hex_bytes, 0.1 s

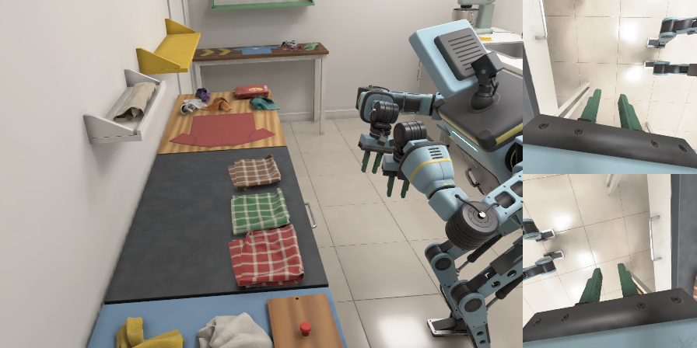R 354 699 1340, -20 98 -8, -98 -21 -7, 29. L 393 685 1145, -5 99 9, 99 6 -13, 32. Base. Camera 1600, -2 46 89, 100 4 0

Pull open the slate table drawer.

7E186086677E7EB800B8E79080B7D97EC7E78CDB68800800800
